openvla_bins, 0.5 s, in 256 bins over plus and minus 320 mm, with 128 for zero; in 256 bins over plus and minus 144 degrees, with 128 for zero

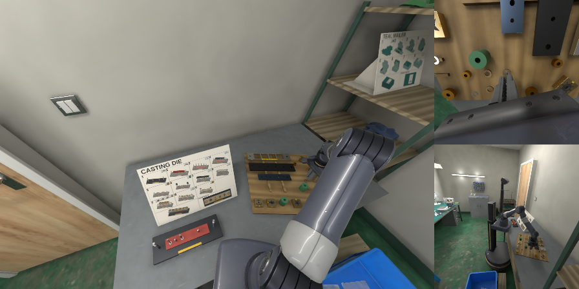R 523 181 819, 0 71 70, -24 -68 69, 5. Base. Head 9 45. Camera 765, 0 -71 -71

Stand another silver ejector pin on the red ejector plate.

115 116 112 128 128 128 0 128 128 128 128 128
